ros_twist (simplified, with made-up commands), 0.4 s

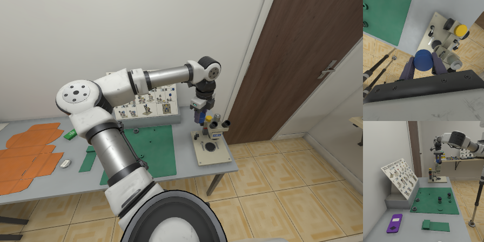R 641 -150 286, 0 1 -100, 65 -76 -1, 43. Base. Camera 250 -10 677, 69 -9 -72, -13 -99 0

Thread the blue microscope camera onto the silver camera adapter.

twist: {linear: {x: 0.039, y: -0.191, z: 0.092}, angular: {x: -0.01, y: 0.00, z: 0.99}}
gripper: {position: 0.033}
cmd_vel: {linear: {x: 0.000, y: 0.000}, angular: {z: 0.000}}
